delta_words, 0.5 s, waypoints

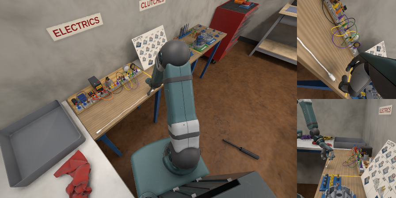R 30 721 652, 29 92 26, -60 -4 80, 7, tips 18 31 106, 18 63 108, 6 44 74. Base. Camera 1629, 0 81 59, 100 0 0

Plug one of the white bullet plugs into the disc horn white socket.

R right 3 down 61 near 4 tipaway 0 open 1t499500501i500500500m500500500 B500500500
